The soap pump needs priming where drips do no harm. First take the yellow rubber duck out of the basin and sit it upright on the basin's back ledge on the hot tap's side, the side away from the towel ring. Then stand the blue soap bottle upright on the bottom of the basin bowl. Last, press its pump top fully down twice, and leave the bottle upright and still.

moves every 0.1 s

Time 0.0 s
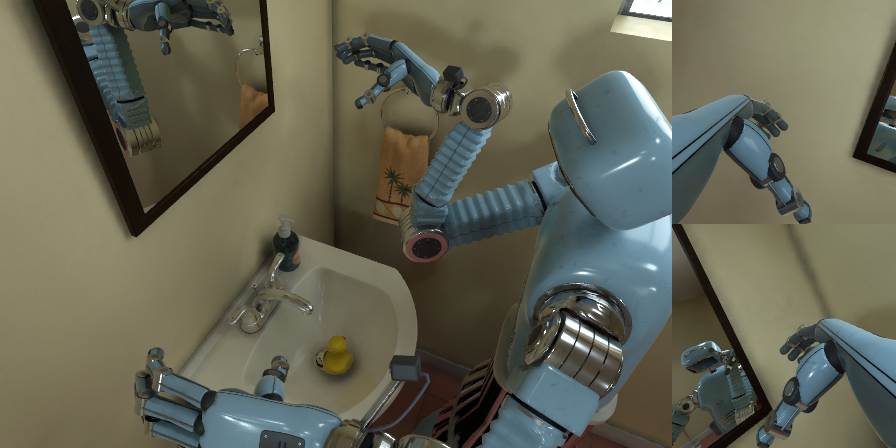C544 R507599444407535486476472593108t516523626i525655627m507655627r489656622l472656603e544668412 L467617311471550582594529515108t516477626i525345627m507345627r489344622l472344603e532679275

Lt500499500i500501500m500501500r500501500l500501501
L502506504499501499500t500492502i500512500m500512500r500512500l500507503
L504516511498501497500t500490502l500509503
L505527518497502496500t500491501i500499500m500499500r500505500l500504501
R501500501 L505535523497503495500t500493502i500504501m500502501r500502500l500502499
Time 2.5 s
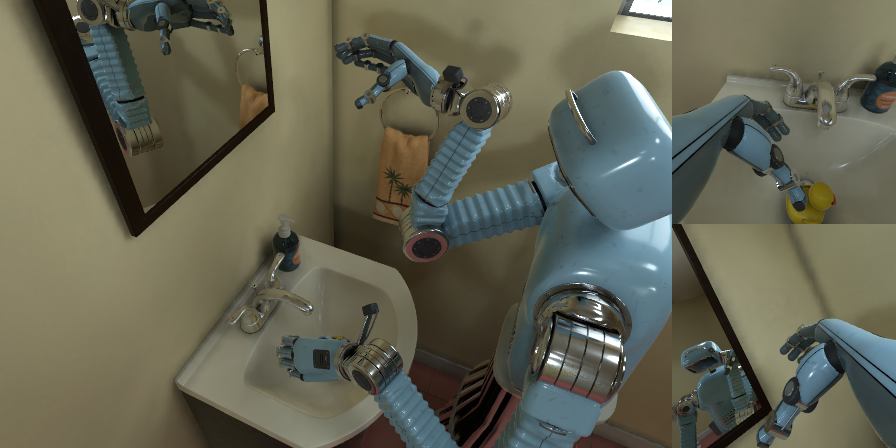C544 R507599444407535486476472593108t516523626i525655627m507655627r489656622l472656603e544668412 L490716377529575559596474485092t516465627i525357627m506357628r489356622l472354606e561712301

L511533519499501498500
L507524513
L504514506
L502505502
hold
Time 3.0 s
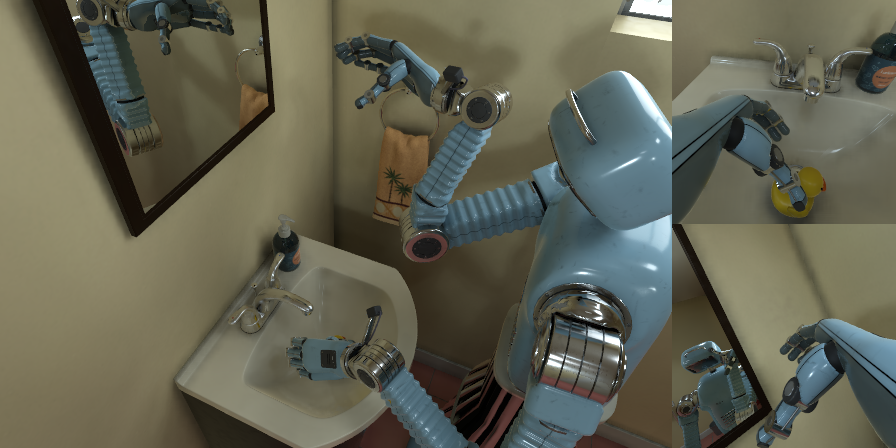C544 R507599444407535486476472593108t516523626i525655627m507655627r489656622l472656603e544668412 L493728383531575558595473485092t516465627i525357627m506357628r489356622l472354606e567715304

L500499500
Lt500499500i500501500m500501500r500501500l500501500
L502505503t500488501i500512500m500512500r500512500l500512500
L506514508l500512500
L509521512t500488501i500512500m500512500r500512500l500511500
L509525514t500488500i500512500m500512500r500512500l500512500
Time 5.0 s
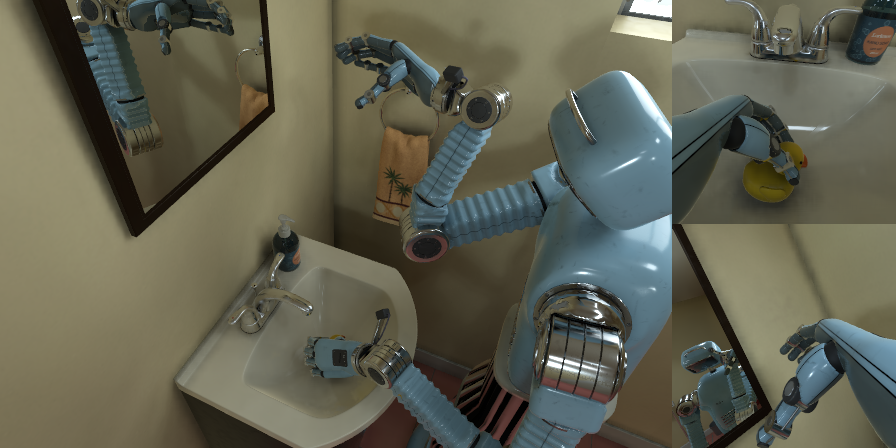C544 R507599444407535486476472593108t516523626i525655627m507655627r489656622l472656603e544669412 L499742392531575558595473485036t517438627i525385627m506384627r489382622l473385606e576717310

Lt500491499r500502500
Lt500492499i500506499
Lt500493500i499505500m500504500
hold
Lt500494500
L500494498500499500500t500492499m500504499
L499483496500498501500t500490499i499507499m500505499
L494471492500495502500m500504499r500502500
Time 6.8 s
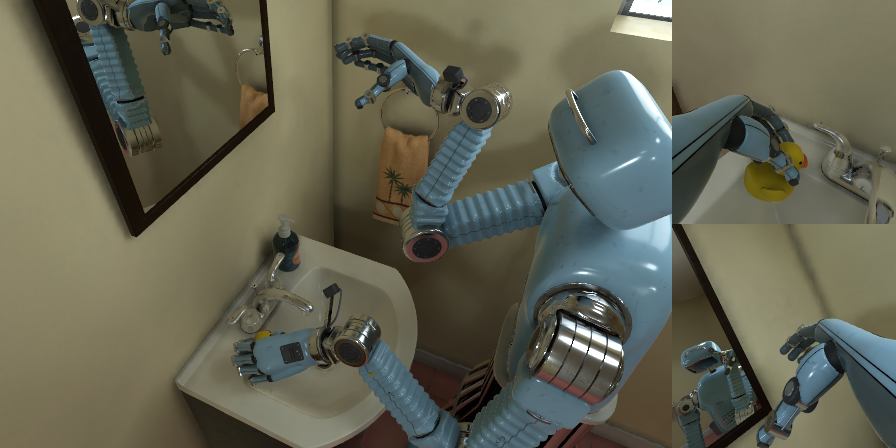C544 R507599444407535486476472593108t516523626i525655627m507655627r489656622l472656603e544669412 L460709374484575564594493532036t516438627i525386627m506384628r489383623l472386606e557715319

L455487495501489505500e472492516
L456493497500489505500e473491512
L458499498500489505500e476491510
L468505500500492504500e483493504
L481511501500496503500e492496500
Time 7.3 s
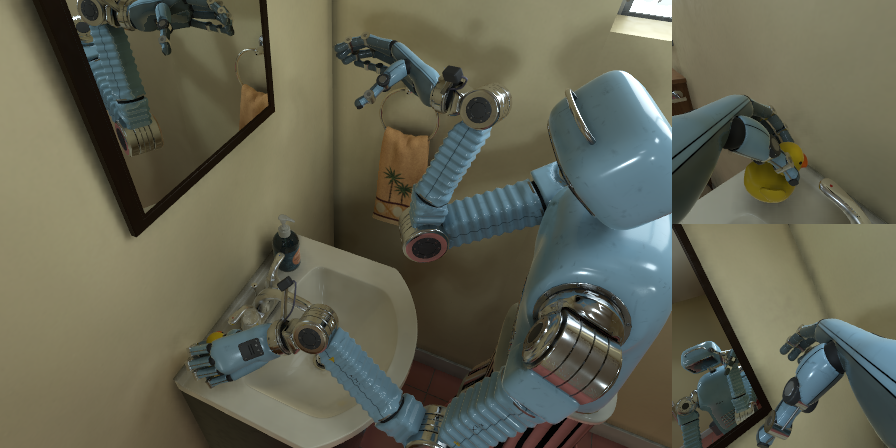C544 R507599444407535486476472593108t516523626i525655627m507655627r489656622l472656603e544668412 L439707372468573561588499547036t516438627i525386627m506384628r489383623l472386606e543710325

L492510500500498502500e499500499
Le501501500
Lt501493499i499505499m500504499
Lt501494499i500504499m500503499
hold
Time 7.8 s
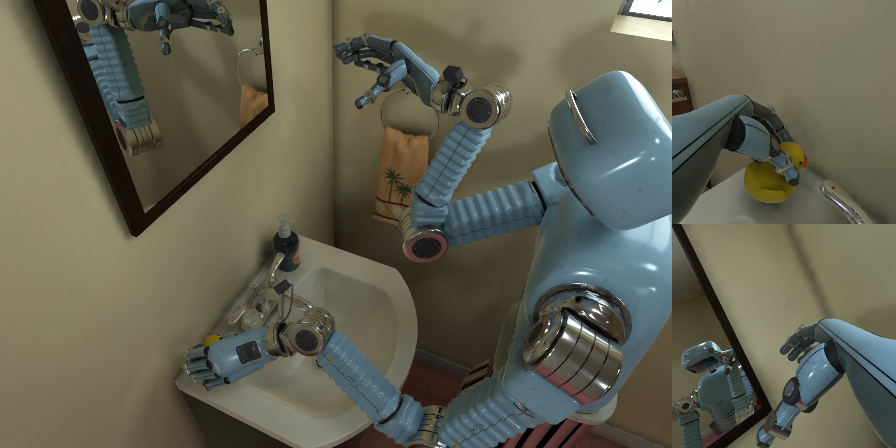C544 R507599444407535486475472593108t516523626i525655627m507655627r489656622l472656603e544668412 L437710372466572561587500549037t516438627i525385627m506384628r489383623l472386606e543710324

L501502500499499502500i500504500
L501504500497499505500t500495500
L502506501495500507500i499504500
L503508501494500509500
L503508500495500509500t500494499
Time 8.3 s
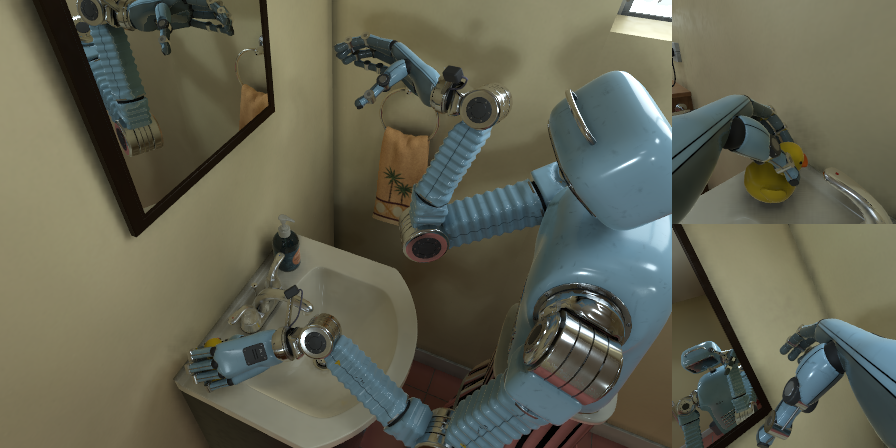C544 R507599444407535486475472593108t516523626i525655627m507655627r489656622l472656603e544668412 L437713372457572554586514549037t516438627i525385627m506384627r489383623l472386606e547712324

L503505501496500507500t500492499i500505499m500504499
L502502501497500504500
L501501500
Lt500494500
hold
Rt500501500i500499500m500499500r500499500l500499501 Lt500495500i499504500m500503500
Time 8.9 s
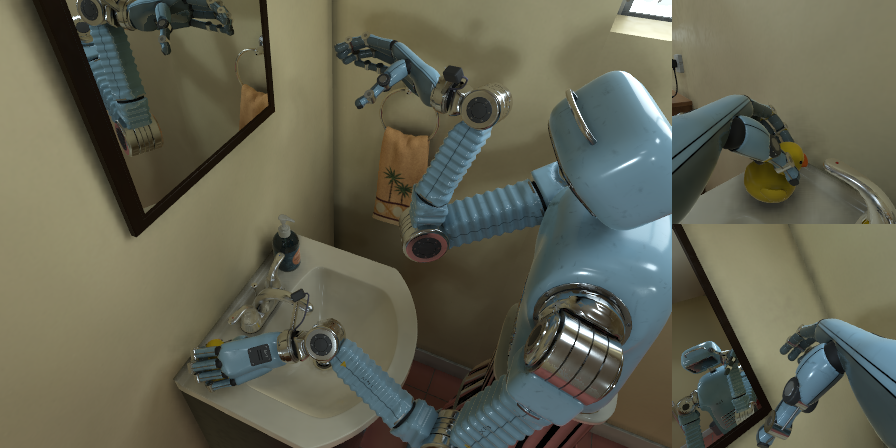C544 R507599444407535486476472593108t516523626i525655627m507655627r489656622l472656603e544668412 L437714372453572552585520548037t516438627i525385627m506384627r489383623l472386606e550713324

R498507500500500499500t500505500i500495500m500495500r500495500l500497502e503506507 L500501500t500498500i500502500m500501500r500501500
R494518500499501497500i500495500e508515517 Lt500500499i500499500m500499500r500499500
R490530500498502495500i500498500m500499500l500498501e514524526 Lt500502500i500498500m500498500r500497500l500497500
R486540500497502494500t500508502i500494502m500497501e519529531 Lt500504500i500496500m500496500r500495500l500495500
R484545500497501493500t500501500i500499500m500499500l501498502e522529533 Lt499513501i500488500m500489500r500489500l500486500
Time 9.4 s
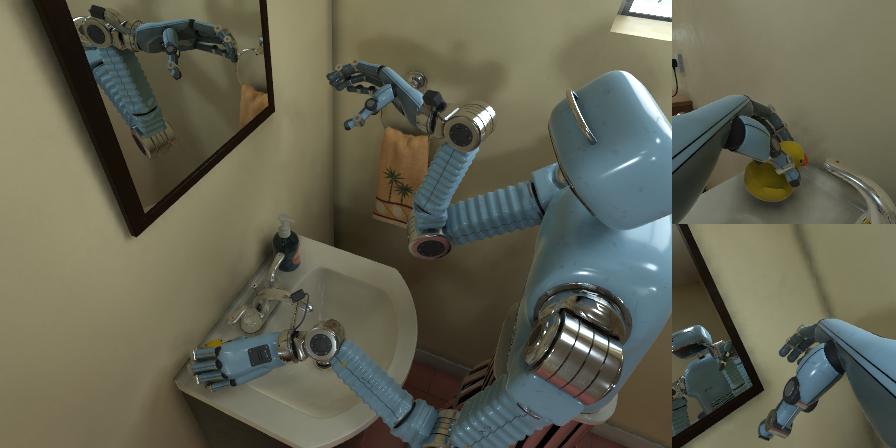C544 R503612444409540488477476594105t516529627i525650628m507651627r489651622l472652605e549678422 L437714372454572552585520548042t517440627i525382628m506381628r489380623l473383606e550713324

R484548500497501491500e524525529 Lt499525500i500474499m500478500r500480500l500474500
R485548500497502491500t500497499e523524514 L504495494t500523499m500478500r500482499l500475501
R485548500497502491500l500501499e521525500 L509489484t500516498i500485499m500484499r500486499
R485548500497502491500e519523494 L510488469r500491500
R486548500497502491500e518521493 L509490456l500497499
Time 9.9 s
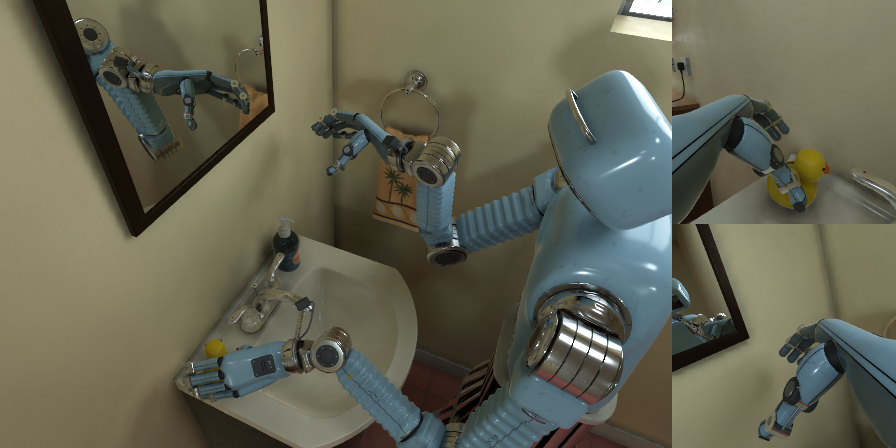C544 R493642444417555489478485596104t516529627i525649627m506650627r489651622l473652606e562692428 L441710362453572552585520548095t516466626i525355627m506355627r489355623l472354607e552714318

R487548501497502491500l500500501e518518493 L504492448e509495456
R487548501497503491500l500501500e517515494 L498492446t500501500e506490455
R487549501496503491500e515513494 L494491447e503487458
R487549501496502491500e513512494 L492490449
R487548501497502491500e512510494 L493490458
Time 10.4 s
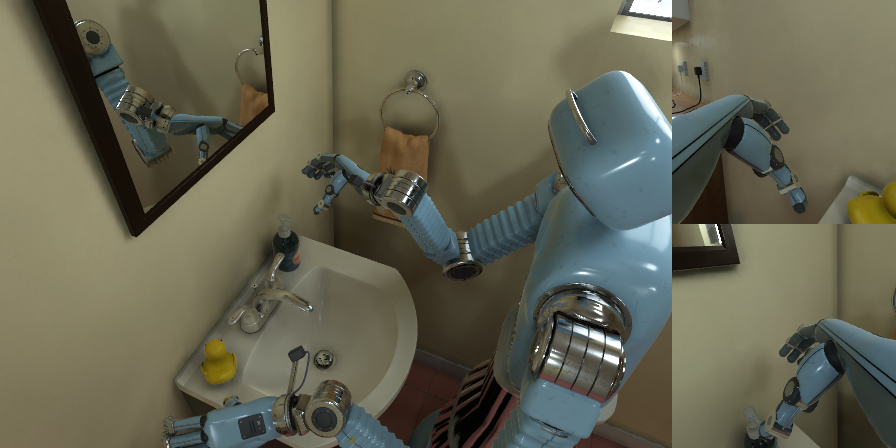C544 R486670445427568489481495598104t516529627i525649627m506650627r489651622l473653606e571701425 L439705334454572552585520548096t516467626i525355627m506355627r489354623l472351606e555708295

R485548501498502492500e511508497 L496493470
R484547500498502494500e509505508 L499496483
R484544500498502495500e506501517 L500498493
R486535500e503497520
R489524500499500499500e501496518
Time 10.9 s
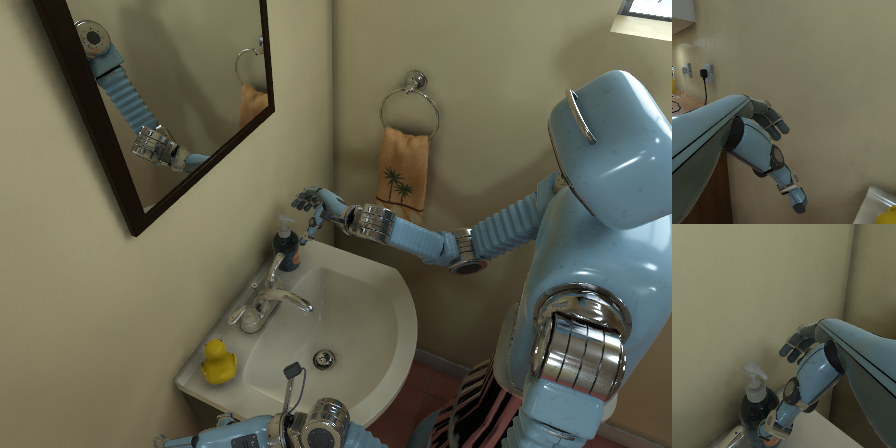C544 R479692444433574489484499599104t516529627i525649627m506650627r489651622l472653606e575703429 L438704327454572552585520548096t516467626i525355627m506355627r489354623l472351606e556705288

R494513500e500497511
R498504500e499498505
hold
hold
hold
hold
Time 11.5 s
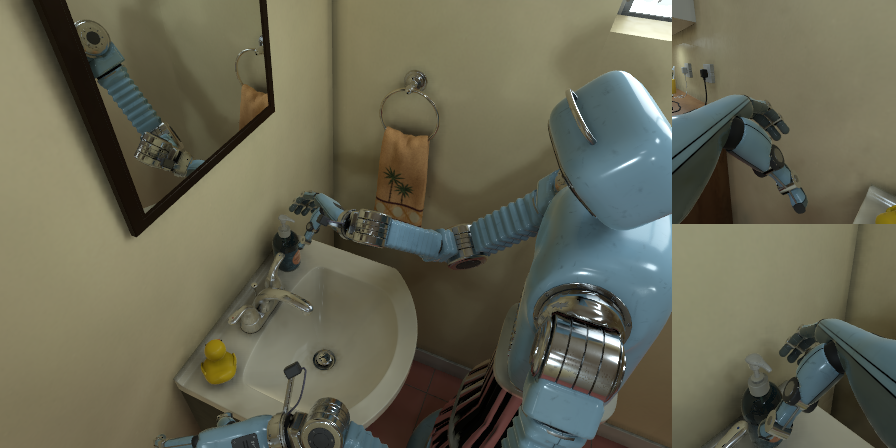C544 R477696444434574489483500599104t516529627i525649627m506650627r489651622l472653606e575702432 L438704327453572552585520548096t516467626i525355627m506355627r489354623l472351606e556705288

R491515498500500499500t500502501i500493500m500493500r500493500l500496501e498497507
R483530497t500507503i500488500m500488500r500488500l500487501e496493513
R481536498t500511501i500488500m500488500r500488500e495491514
R483532497t500512500i500488500m500488500r500488500l500490498e494490512
R489521498i500488500m500488500r500488500l500490499e495493506
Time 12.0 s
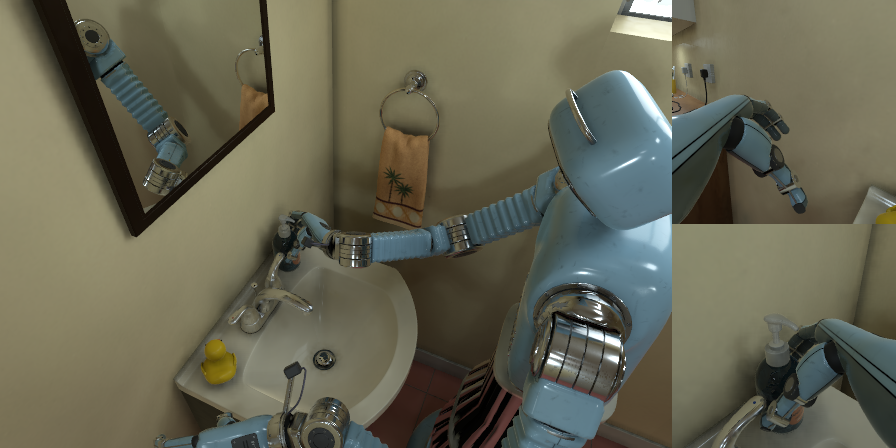C544 R469711443434575489484500599078t516539630i525633627m506634627r489634622l473637606e572698438 L438704327453572552585520548096t516467626i525355627m506355627r489354623l472351606e556705288

R494510499t500505498i500489500m500489500r500488500l500489499
Rt500505499i500495500m500495500r500495500l500495500
Rt500495499i500499500m500499500r500495500l500496500
Rt500502501i499494500m500497500
Rt500510502i499489500m500494500
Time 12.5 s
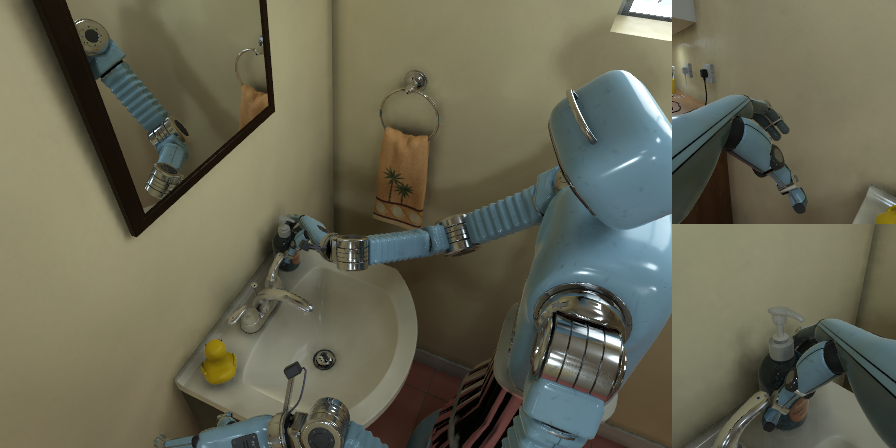C544 R468712443434575489483500599071t516539628i525626627m506628627r489624622l473627606e572698438 L438704327453572552585520548096t516467626i525355627m506355627r489354623l472351606e556705288

R500501500t500514502i499489500
Rt500513501i499489500m500493500r500498500l500498500
Rr500496500
Rm500493499
Rt501509500i499488499r500496500
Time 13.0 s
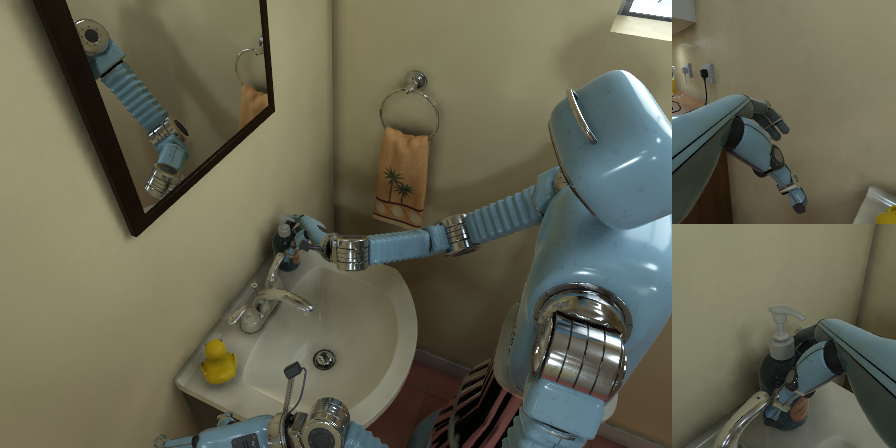C544 R468712443434575489483499599066t516544629i525625628m507628627r489623622l473625606e572698438 L438704327453572552585520548096t516467626i525355627m506355627r489354623l472351606e556705288

hold
hold
R508492499499498500500e503499510
R517482496499496500500e509500516
R526476487500492500500e515504514
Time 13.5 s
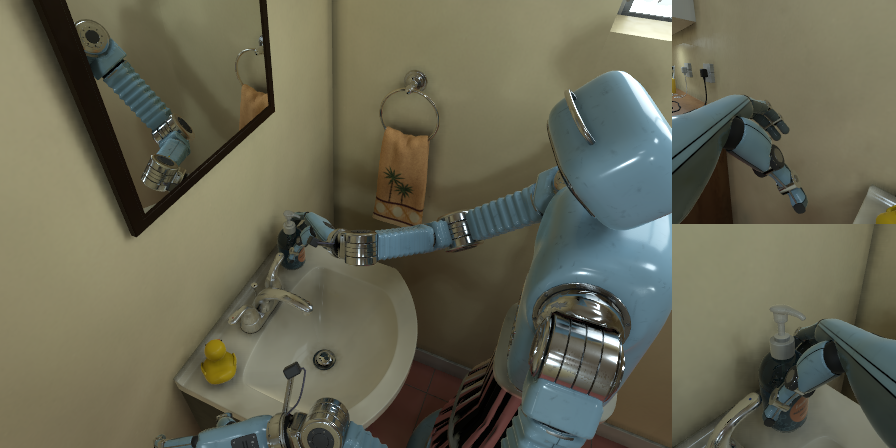C544 R473707441435575486479500598066t516544629i525626628m506628627r489623623l473625606e573698441 L438704327454572552585520548096t516467626i525355627m506355627r489354623l472351606e556705288

R532477475500489500500e520507511
R533483466500486500500e521509508
R531489462500484500500e521510506
R528497459500482500500e521509505
R525502458500482500500e521508505
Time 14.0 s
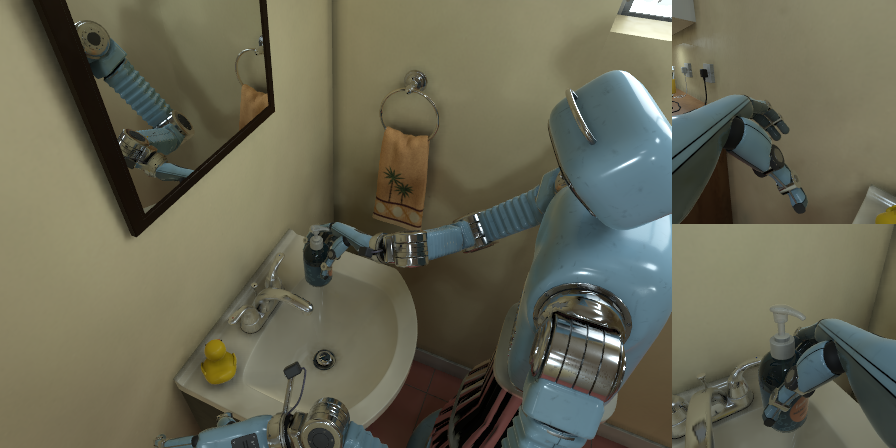C544 R490702421442575468452500588066t516544629i525625628m506627627r489623623l473625606e585703446 L438704327454572552585520548096t516467626i525355627m506355627r489354623l472351606e556705288

R522508458499481500500e520507504
R518513460499481500500e519506505
R513518462499481500500e518505506
R510523464500481500500e517503507
R506530466500481500500e516501508
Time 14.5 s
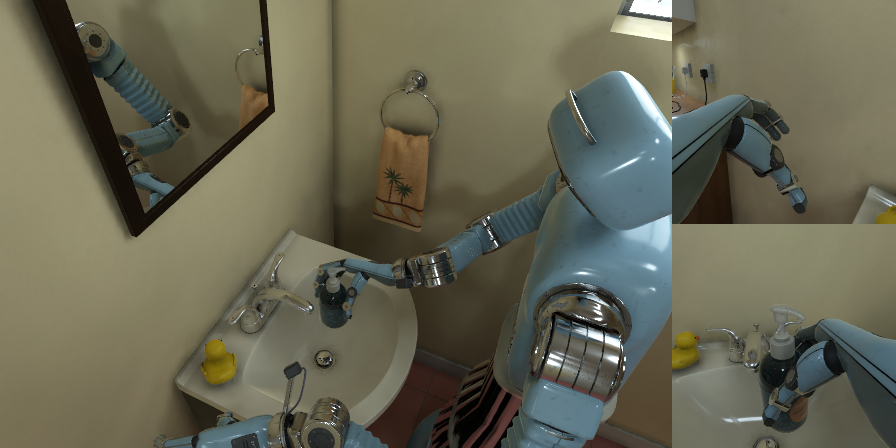C544 R498713399457575450425500566066t516544629i525625628m506627627r489623623l473625606e595706448 L438704327453572552585520548096t516467626i525355627m506355627r489354623l472351606e556705288

R502536470499482500500e514500508
R499540476499485501500e511500506
R498541484499488501500e509500503
R498533491500492500500e507501501
R499522497500496500500e504501499
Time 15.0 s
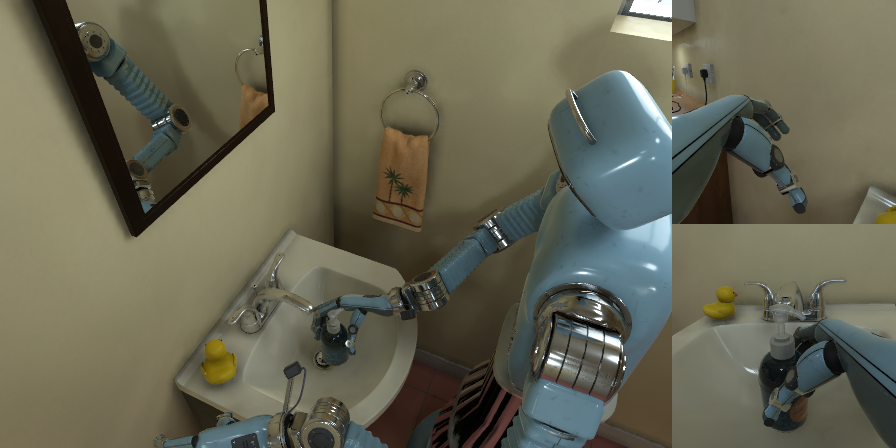C544 R498734388469575441412500547066t516544629i525625628m506627627r489623623l473625606e600706450 L438704327453572552585520548096t516467626i525355627m506355627r489354623l472351606e556705288

R500511499e502501499
hold
hold
hold
hold
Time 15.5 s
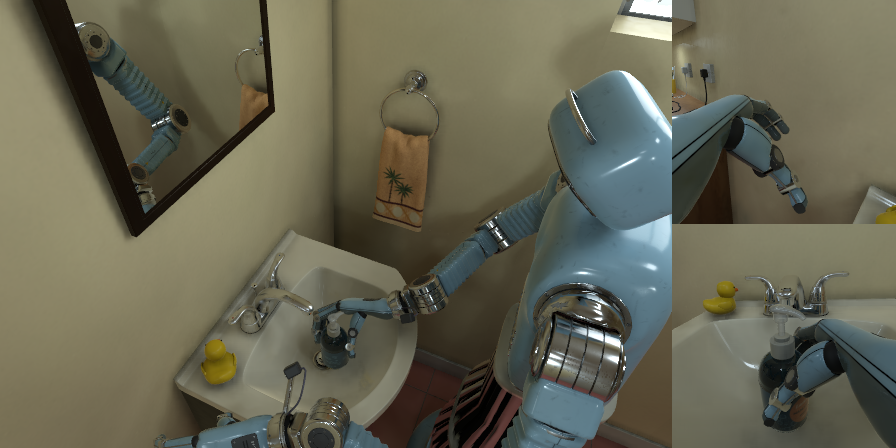C544 R498735388469574441412500547066t516544629i525625628m506627627r489623623l473625606e601706450 L438704327453572552585520548096t516467626i525355627m506355627r489354623l472351606e556705288

hold
R500498500
hold
hold
hold
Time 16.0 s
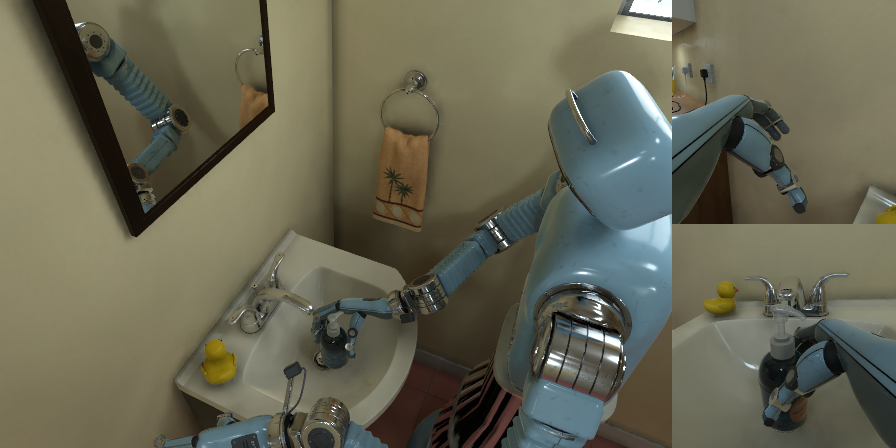C544 R498735388469574441412500547066t516544629i525625628m506627627r489623623l473625606e601706450 L438704327453572552585520548096t516467626i525355627m506355627r489354623l472351606e556705288

R500502500
R499505500
R499506500
R500506500
R500506500500500501500
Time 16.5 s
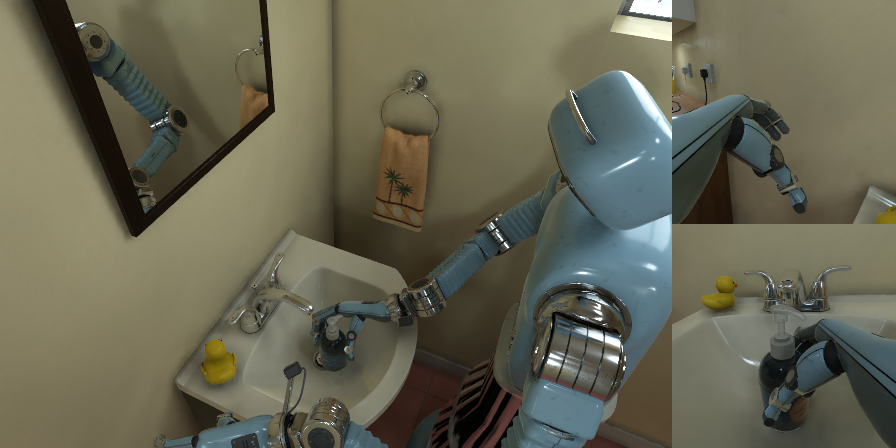C544 R498739388469574441412500547066t516544629i525625628m506627627r489623623l473625606e601707449 L438704327453572552585520548096t516467626i525355627m506355627r489354623l472351606e556705288

R499505500
hold
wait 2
R501500500t500505501i500494500m500496500r500498500
Rt501500500i500500501m500499500r500499500
Rt500498500i500502500m500502500r500502500l500502500
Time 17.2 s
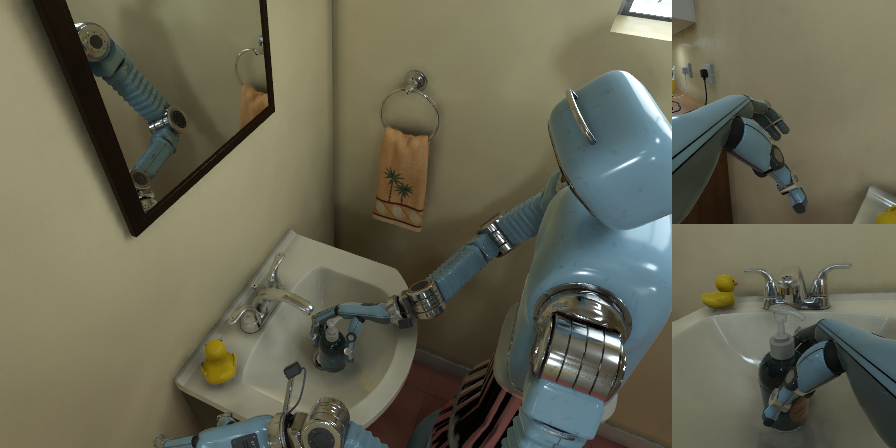C544 R497740388468574441412500547067t516544629i525626628m506628627r488623623l473625606e602708448 L438704327453572552585520548096t516467626i525355627m506355627r489354623l472351606e556705288

Rt500496500i500504500m500504500r500505500l500505500
Rt499492500i500516499m500514499r500513501l500516500
Rt499488499i500517498m500516499r500520500l501515501
Rt500493500i500512499m500510500r500514499
Rt500499500i500503500r500507499
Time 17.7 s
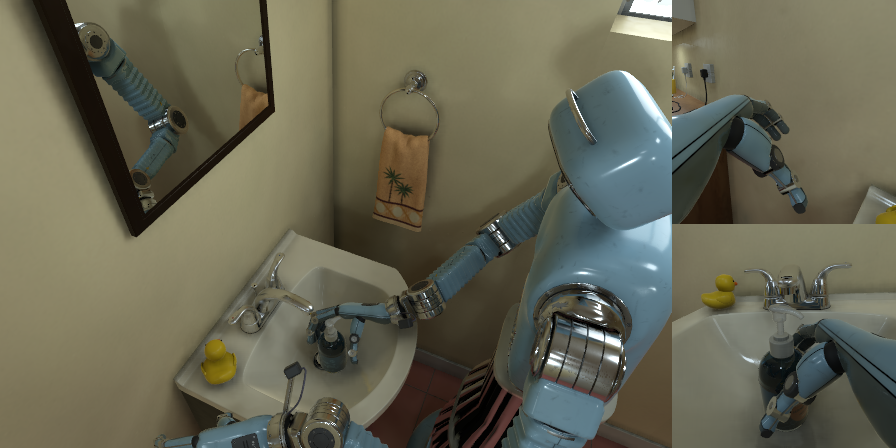C544 R498740388469574441412500547096t516532628i525644627m507644627r488643623l473642607e602708448 L438704327453572552585520548096t516467626i525355627m506355627r489354623l472351606e556705288

R501494503501501499500t500503499i500499501l499504499
R503483508502502498500t500503499m500499500l499504499
R503470513504503497500t500502498i500499500e490490513
R503460517506505495500e482487514
R502454519508507493500t500500499e474486509
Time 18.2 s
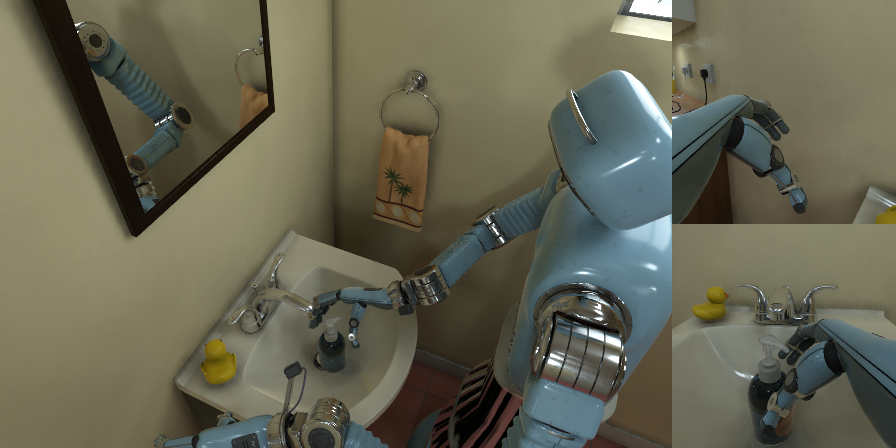C544 R499728394469579447414501551092t516535627i525643627m507643627r488644623l473646606e598704452 L438704327453572552585520548096t516467626i525355627m506355627r489354623l472351606e556705288

R500451518509508492500e465485503
R496452516511508491500t500499500e456483496
R493457512512509490500e450481489
R489464508512510490500e448478482
R486473503512510490500e450477477
